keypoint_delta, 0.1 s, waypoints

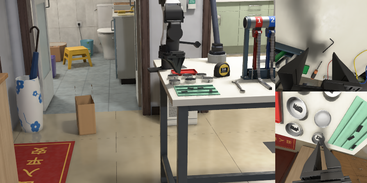R 167 396 1621, -8 100 -5, 59 0 -81, 11. L 852 325 1844, 1 100 -1, 97 0 23, 75. Camera 457, -1 29 96, 100 3 0

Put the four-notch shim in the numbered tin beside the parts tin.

R484505504509501500505500508 L500500500
